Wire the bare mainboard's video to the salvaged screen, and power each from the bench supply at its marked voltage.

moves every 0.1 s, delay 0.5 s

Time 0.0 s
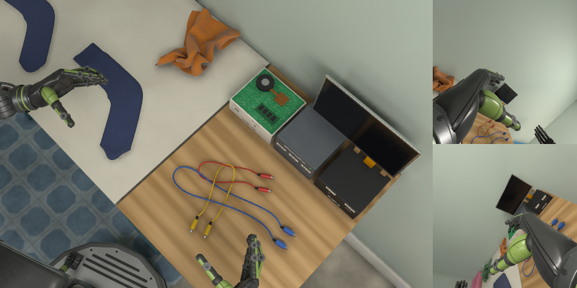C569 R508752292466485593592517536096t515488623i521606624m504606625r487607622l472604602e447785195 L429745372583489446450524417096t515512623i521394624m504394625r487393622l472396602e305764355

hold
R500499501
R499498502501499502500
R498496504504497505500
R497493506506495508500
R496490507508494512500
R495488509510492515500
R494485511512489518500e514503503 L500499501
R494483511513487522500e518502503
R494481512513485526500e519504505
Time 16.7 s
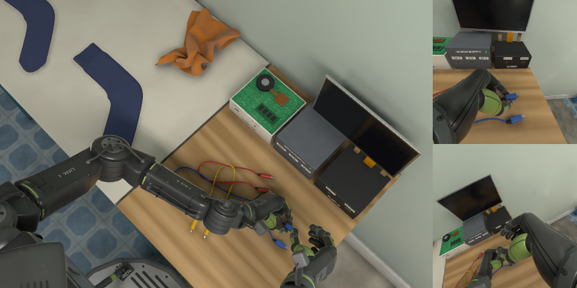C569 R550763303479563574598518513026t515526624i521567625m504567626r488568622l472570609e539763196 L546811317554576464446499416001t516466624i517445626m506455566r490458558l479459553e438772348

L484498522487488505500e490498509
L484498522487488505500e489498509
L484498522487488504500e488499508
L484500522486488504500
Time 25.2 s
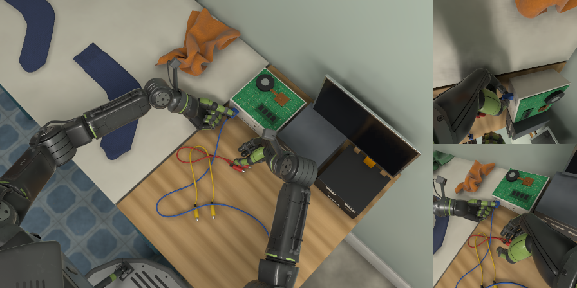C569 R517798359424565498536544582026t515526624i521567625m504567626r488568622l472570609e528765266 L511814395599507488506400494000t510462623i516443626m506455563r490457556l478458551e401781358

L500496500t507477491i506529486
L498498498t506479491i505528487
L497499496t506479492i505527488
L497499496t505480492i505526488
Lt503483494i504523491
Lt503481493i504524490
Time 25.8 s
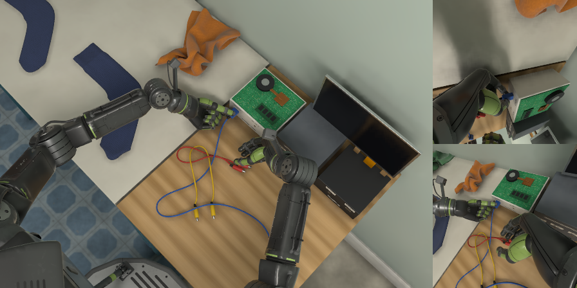C569 R518798359424565499536544582026t515526624i521567625m504567626r488568622l472570609e528765266 L511814395599506488506400493000t511462623i516442626m506455563r490457556l478458551e401782358

Lt503480492i505525489
hold
L499499499t502480492
L500499500t501485495i503519493
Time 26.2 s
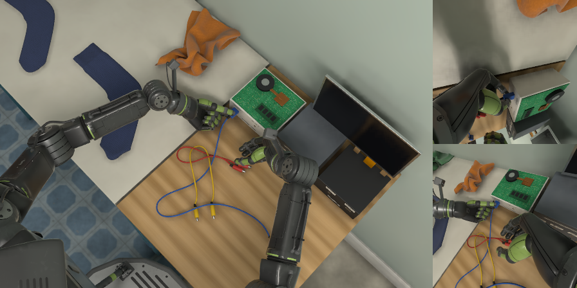C569 R518798359424565499536544582026t515526624i521567625m504567626r488568622l472570609e528765265 L511814395599506488505400492000t513463623i516442626m506455563r490457556l478458551e399782358

Lt500495498i501506498
Lt501501500i500499500
Lt501503500i500497500
Lt501505500i500496500
Lt501508500i499492499m500502504r500502504l501502502
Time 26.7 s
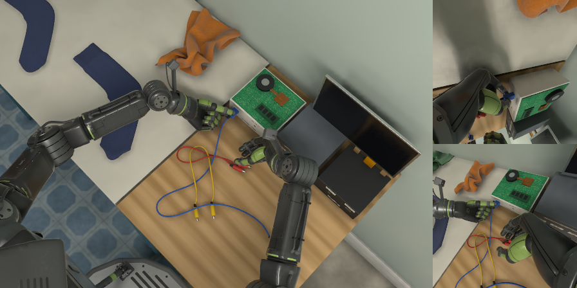C569 R518798359424565499536544582026t515526624i521567625m504567626r488568622l472570609e528765265 L511814395599506488505400493000t513463624i516443626m506455563r490457556l478458551e399782358

Lt501505501i499494499m500501509r500501503l501503503
Li499498499m500501510r500502507l500500504
L498500499i500499500m500500504r500500504l500500504
L493500499m500500503r500500504
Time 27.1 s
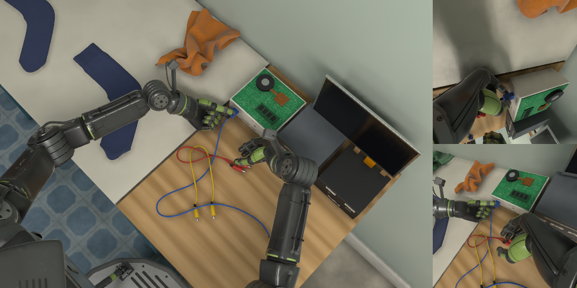C569 R518798359424565499536544582026t515526624i521567625m504567626r488568622l472570609e528765265 L511814395599505489504400493002t513465624i516440627m506455563r490457556l478458551e399782358

L486498498t501504500i500494500r500500502
L481493498i500493500r500500502l500500502
L480487497i499493500
L481478497i499497500r500501501
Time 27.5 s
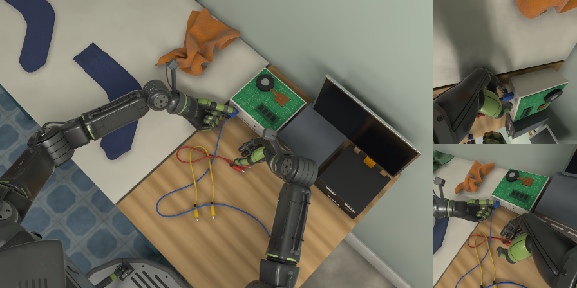C569 R518798359424565499536544582026t515526624i521567625m504567626r488568622l472570609e528765265 L511813395599505489504400493010t514471625i515436625m507457571r490459560l478461554e399782358

L484472497i500501500r500501501l501500501e481490508
L489475497e487489508
L493482497i500502500r500500501
L497490498
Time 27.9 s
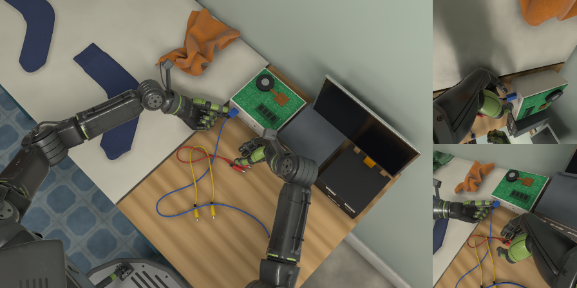C569 R518798359424565499536544582026t515526624i521567625m504567626r488568622l472570609e528765265 L506813395599505489504400493014t515474625i515432625m507457574r490459564l478460557e394782358

L499496499
hold
hold
L497495496504502502500
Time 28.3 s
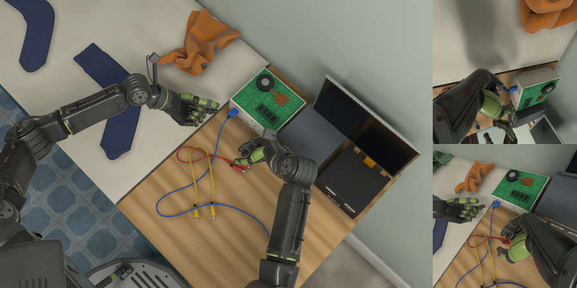C569 R518798359424565498536544582026t515526624i521567625m504567626r488568622l472570609e528765265 L499803394599505489504400493017t515475625i515430625m507457574r490460566l479460559e386779361

L495491493508504504500
L493487491511506505500
L492485489513507506500
L491484488514508507500
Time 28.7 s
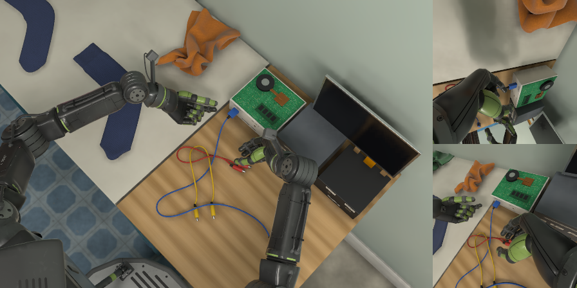C569 R518798359424565498536544582026t515526624i521567625m504567626r488568622l472570609e528765265 L498801394599505488504400493016t515475625i515431625m507457574r490460566l479460559e385778361

L491484488514508507500
L491484488515508507500
L491483488515508507500
L491483487515508506500
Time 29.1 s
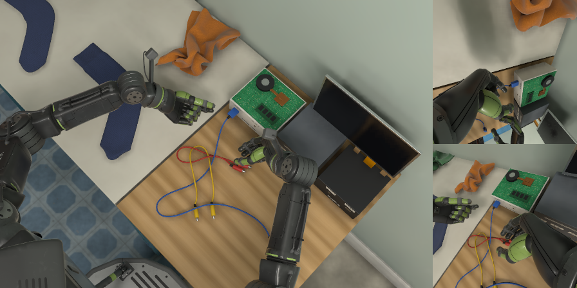C569 R518798359424565498536544582026t515526624i521567625m504567626r488568622l472570609e528765265 L496798392598512483509402480016t515475625i515431625m507457574r490460566l479460559e383776362

L491484487515508506500
L492485487515509505500
L492484488515508505500
L491484487516508504500
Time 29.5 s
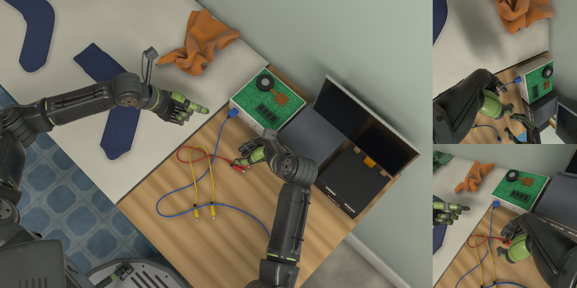C569 R518798359424565498536544582026t515526624i521567625m504567626r488568622l472570609e528765265 L492792387593527476515410458016t515475625i515431625m507457574r490460566l479460559e380771365

L491484487516508503500
L491484486516508502500
L491484486516508502500
L491485486516508501500
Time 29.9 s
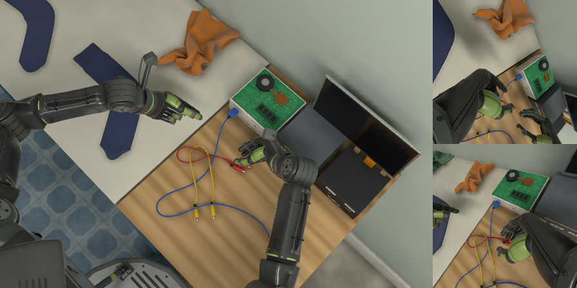C569 R518798359424565498536544582026t515526624i521567625m504567626r488568622l472570609e528765265 L488786382587540472516423438016t515475625i515431625m507457574r490460566l479460559e377766367

L491485487516508501500
L491485487516509501500
L491484487516508500500
L491485487515508500500
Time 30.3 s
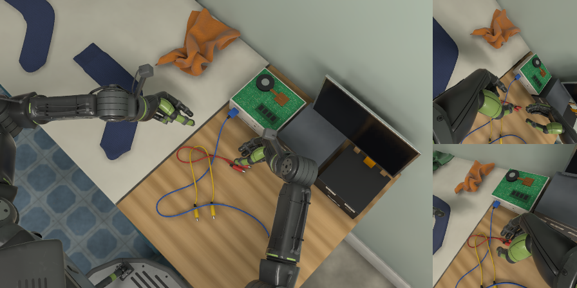C569 R518798359424565498536544582026t515526624i521567625m504567626r488568622l472570609e528765265 L484780377582551473511441420016t515475625i515431625m507457574r490460566l479460559e374762368

L491487487514508500500
L494489490512506500500e493491501
L496492493508504500500
L498495496504502500500
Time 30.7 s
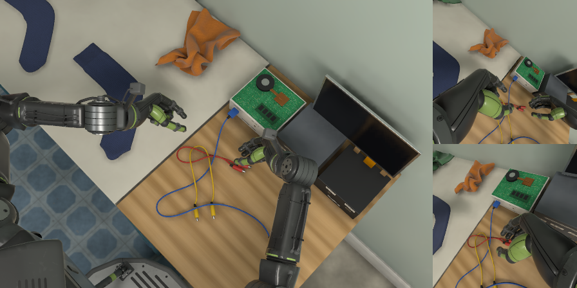C569 R518798359424565498536544582026t515526624i521567625m504567626r488568622l472570609e528765265 L480774372578558477500462407016t515475625i515431625m507457574r490460566l479460559e370759369

hold
L500499498
hold
hold
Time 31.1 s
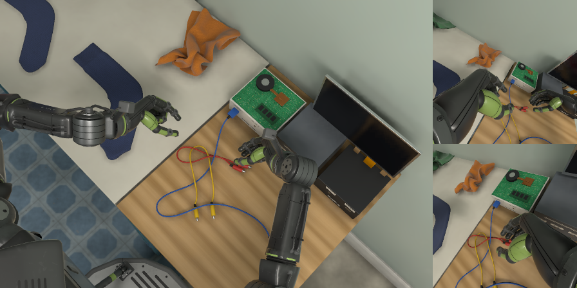C569 R518798359424565498536544582026t515526624i521567625m504567626r488568622l472570609e528765265 L476769368575563481491481402016t515475625i515431625m507457574r490460566l479460559e366756369

hold
B500500497
B500500488
B500500474
B500500461
B500500449
B500500440
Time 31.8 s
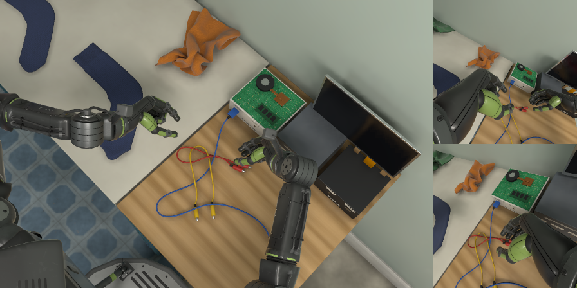C569 R518798359424565498536544582026t515526624i521567625m504567626r488568622l472570609e528765265 L476769367575563481490483402016t515475625i515431625m507457574r490460566l479460559e366755369

B500500432
B500500427
B500500424
B500500424
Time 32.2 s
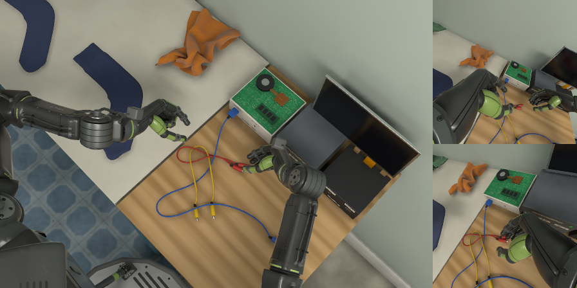C569 R525798353424565504542544580026t515526624i521567625m504567626r488568622l472570609e528765258 L484769363574563476483482403016t515475625i515431625m507457574r490460566l479460559e374755372

B501500427
B501500432
B500500439
B500500449
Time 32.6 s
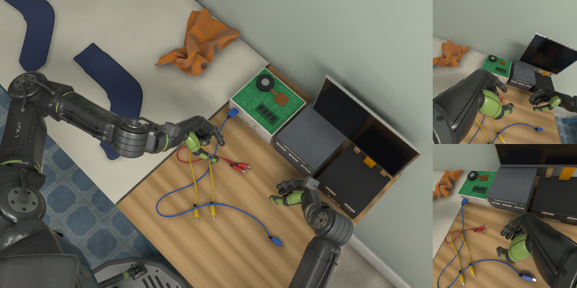C569 R543798331426565519556544570026t515526624i521567625m504567626r488568622l472570609e528765238 L505769350568563462465482408016t515475625i515431625m507457574r490460566l479460559e398755380

B500500461
B500500473
B500500487
hold
